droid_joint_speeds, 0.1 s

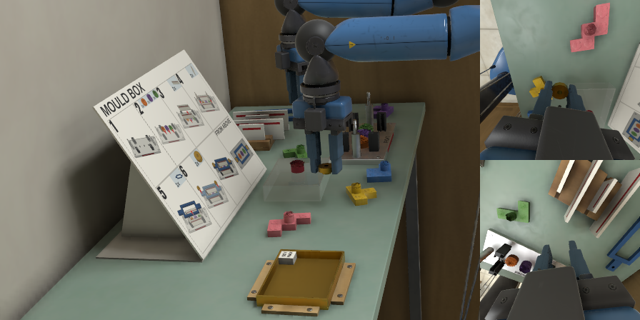R joints 12 4 92 0 -96 -33, 453 -291 100, 0 1 -100, 36 -93 -1, 33. L joints -15 7 84 0 -91 75, 467 113 81, 0 0 -100, 86 -51 0, 29. Torso joints 845. Base. Camera 676 1449 565, -4 -95 -32, -99 8 -10

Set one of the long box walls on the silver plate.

[0.32, 0.59, -0.72, 0.03, 0.11, 0.91, 0.67, 0.01, 0.01, -0.02, 0.00, 0.01, -0.01, 0.72, 0.000, 0.000, 0.000, 0.00]
